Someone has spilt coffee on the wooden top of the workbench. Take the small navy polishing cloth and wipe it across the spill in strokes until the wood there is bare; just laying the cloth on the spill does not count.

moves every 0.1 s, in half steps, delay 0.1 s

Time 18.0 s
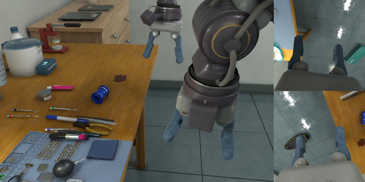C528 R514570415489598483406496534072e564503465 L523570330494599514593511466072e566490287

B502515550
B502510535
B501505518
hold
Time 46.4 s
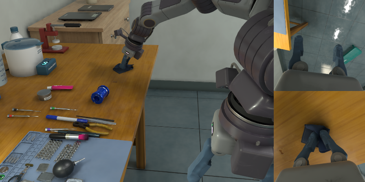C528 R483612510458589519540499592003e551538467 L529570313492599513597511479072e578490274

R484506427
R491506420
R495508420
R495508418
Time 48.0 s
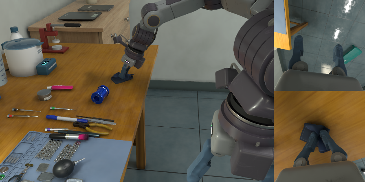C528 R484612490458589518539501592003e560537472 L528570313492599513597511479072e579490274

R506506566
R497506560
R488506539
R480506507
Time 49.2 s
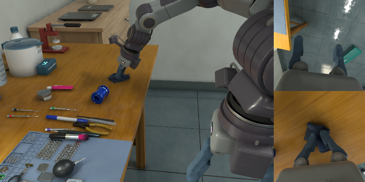C528 R480612486458589519540499592003e555535469 L528570313492599513597511479072e578490274

R512508461
R516506493
R517506525
R515508549
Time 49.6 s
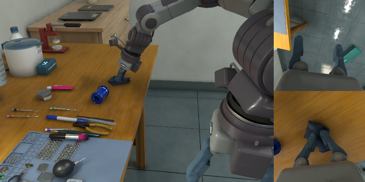C528 R481612481458589518539500592003e556535470 L528570313492599513597511479072e578490274

R514508567
R510508576
R510506578
R510506578
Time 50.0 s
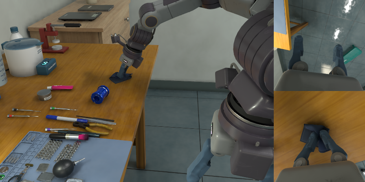C528 R482612489458589518539500592003e557536471 L528570313492599513597511479072e579490274

R510506578
R510506578
R508506572
R508506564
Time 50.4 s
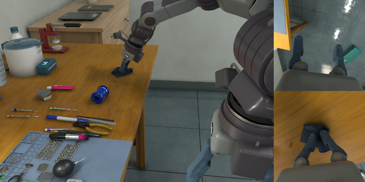C528 R483613503458589517539501592003e555537470 L528570313492599513597511479072e579490274

R507506548
hold
R505506514
hold
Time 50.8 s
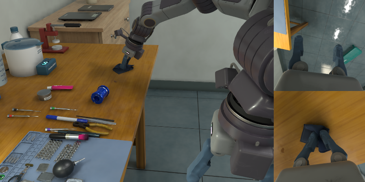C528 R484613510458589517539500592003e552538468 L528570313492599513597511479072e579490274

hold
hold
R494506496
R477506483
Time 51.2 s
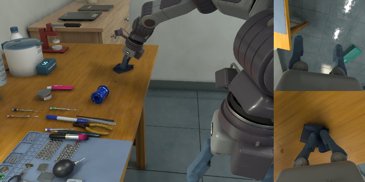C528 R484613511458589518539500592003e552539468 L528570313492599513597511479072e579490274

R468508464
R469508444
R480506431
R492506424
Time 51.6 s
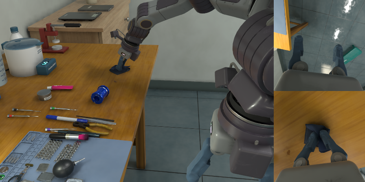C528 R480613506458589519540499592003e550538466 L528570313492599513597511479072e578490274

R498508424
R498508424
R498508424
R498508422
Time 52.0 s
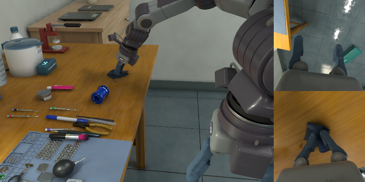C528 R479612494458589519540499592003e552536468 L528570313492599513597511479072e578490274

R498508424
R498508424
R496508428
R490508436
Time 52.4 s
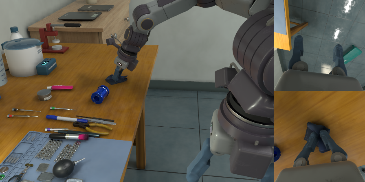C528 R478612484458589519540499592003e553534468 L528570313492599513597511479072e578490274

R486508459
R483508489
R487508521
R492506543
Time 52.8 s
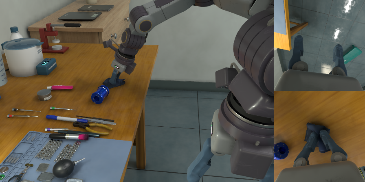C528 R476613477458589519540499592003e550533466 L528570313492599513597511479072e578490274

R499506560
R506506568
R510504566
R511506557
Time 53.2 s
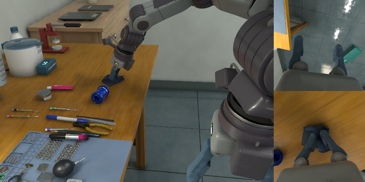C528 R475612485458589518539500592003e549534466 L528570313492599513597511479072e579490274

R512506535502500498500
R512506505
R509506475
R505506454
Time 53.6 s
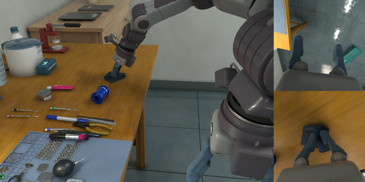C528 R476612491458589518539499592003e550535466 L528570313492599513597511479072e579490274

R502508438
R498508430
R500508432
R505508440
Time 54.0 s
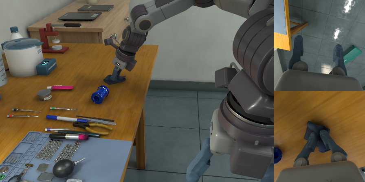C528 R477613482458589519539499592003e551534467 L528570313492599513597511479072e578490274

R512508459
R518508491
R517508523
R517508547
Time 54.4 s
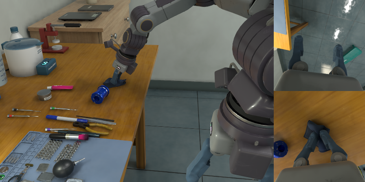C528 R477612477458589519539499592003e551533467 L528570313492599513597511479072e578490274

R514508563
R512506571
R510506574
R510506574
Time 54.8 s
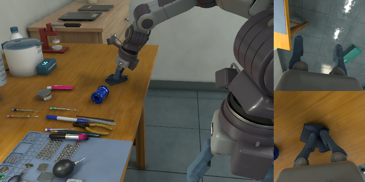C528 R479612487458589518539500592003e553535468 L528570313492599513597511479072e579490274

R508506574
R508506572
R508506572
R508506572
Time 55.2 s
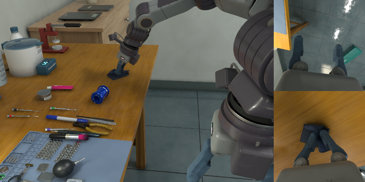C528 R480613498459589518539500592003e552536468 L528570313492599513597511479072e579490274

R508506570
R508506562
R507506546
hold
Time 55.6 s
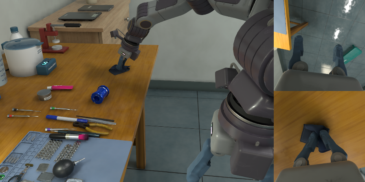C528 R480613509459589518539500592003e549539466 L528570313492599513597511479072e579490274

R505506512
hold
hold
R502476494500498500500
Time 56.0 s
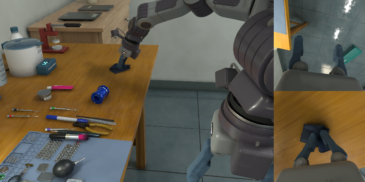C528 R481613511459589518539500592003e548540465 L528570313492599513597511479072e579490274

R503448484500494500500
R498414466500490500500
R497396450500486498500
R494396426500484498500
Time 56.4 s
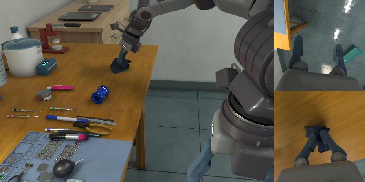C528 R481603508458589517536499593003e551536467 L528570313492599513597511479072e579490274

R495408406500484498500
R494430388500484498500
R495452376500484496500
R494472368498484496500
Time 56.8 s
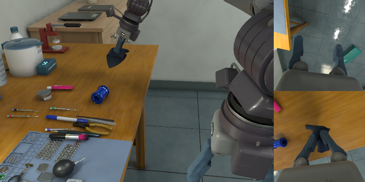C528 R480590495457589514529499596003e557528470 L528570313492599513597511479072e579490274

R494488362498484496500
R492496362498484498500
R492500360500484498500
R492500360498482498500
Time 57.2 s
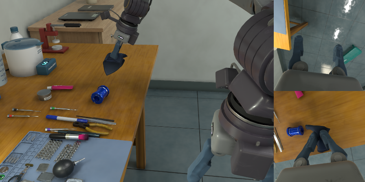C528 R479587470457590509519499598003e558526469 L528570313492599513597511479072e578490274

R494500360498482498500
R494500360498484498500
R494502360498484498500
R492502358498484498500
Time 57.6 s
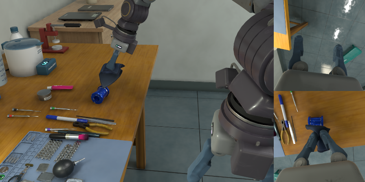C528 R478586450457590506511499599003e553521465 L528570313492599513597511479072e578490274

R494502358498482498500
R494500360498482498500
R494502360498484498500
R494502360498484498500
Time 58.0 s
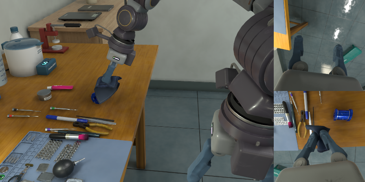C528 R477587424457590501501499600003e545515455 L528570313492599513597511479072e578490274

R494506360500484498500
R494518362500486498500
R495536370
R496562386
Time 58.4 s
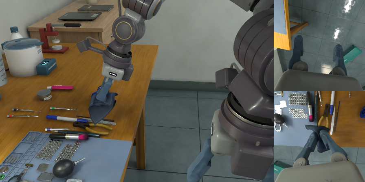C528 R476588404458591498493499600003e536512441 L528570313492599513597511479072e578490274

R497584406498498500500
R498596434
R500594458
R499578480
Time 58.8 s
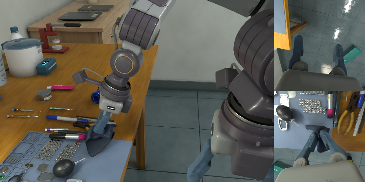C528 R475602386459591497491499600003e527517426 L528570313492599513597511479072e578490274

R499558490
R500534498
R500516500
hold
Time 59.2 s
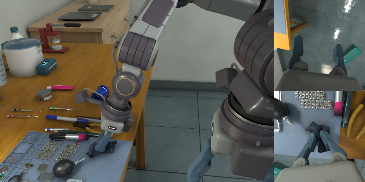C528 R475611384459591497491499600003e524524423 L528570313492599513597511479072e578490274

hold
hold
R500498500500500500535
hold
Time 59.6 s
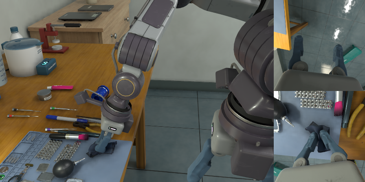C528 R475611384459591497491500600003e524524423 L528570313492599513597511479072e578490274

R500494500
R500492500
R500484502
R502472502
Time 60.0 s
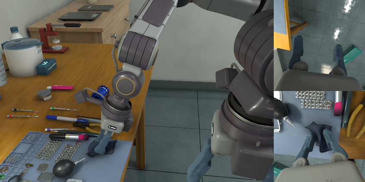C528 R475610384459591497491500600022e524524423 L528570313492599513597511479072e579490274

R510446501
R518420501
R526402501
R532398502
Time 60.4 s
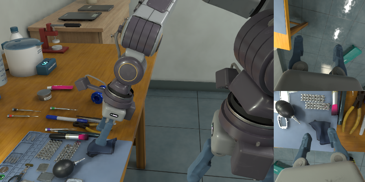C528 R477601384458591497491500600038e526519425 L528570313492599513597511479072e578490274

R532410502
R528428502
R518454501
hold
